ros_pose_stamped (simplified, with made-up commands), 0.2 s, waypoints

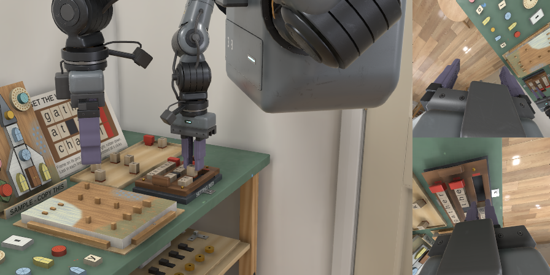R 81 -480 66, 0 0 -100, -78 62 0, 19. L 317 -46 268, 0 0 -100, 0 -100 0, 94. Base. Camera 319 927 587, -18 -94 -31, -98 19 0
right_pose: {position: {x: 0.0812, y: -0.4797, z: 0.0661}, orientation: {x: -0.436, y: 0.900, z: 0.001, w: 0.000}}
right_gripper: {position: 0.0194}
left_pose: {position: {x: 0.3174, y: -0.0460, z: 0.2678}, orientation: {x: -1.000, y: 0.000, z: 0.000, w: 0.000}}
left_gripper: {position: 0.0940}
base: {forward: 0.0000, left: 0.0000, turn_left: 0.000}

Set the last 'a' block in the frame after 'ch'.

right_pose: {position: {x: 0.0815, y: -0.4787, z: 0.0652}, orientation: {x: -0.432, y: 0.902, z: 0.001, w: 0.000}}
right_gripper: {position: 0.0004}
left_pose: {position: {x: 0.3175, y: -0.0461, z: 0.2678}, orientation: {x: -1.000, y: 0.000, z: 0.000, w: 0.000}}
base: {forward: -0.0001, left: 0.0001, turn_left: 0.000}
